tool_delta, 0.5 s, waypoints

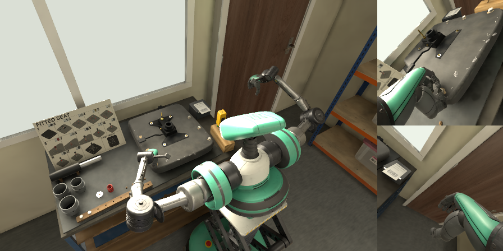R 423 860 1184, 11 99 9, -40 -4 92, 55, tips 15 12 125, 21 82 126, 4 82 126, -13 83 122, -28 85 109. L -163 1072 769, 6 100 -1, 4 -1 -100, 4, tips 18 -33 107, 19 -59 108, 7 -45 63, -10 -43 56, -22 -41 51. Base. Camera 1914, 1 71 71, 100 -2 0

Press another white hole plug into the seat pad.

R500500500500500500501t500500500i500500500m500500500r500500500l500500500 L500500503500500500496t501493496i501507497m500500500r500500500l500500500 B500500500
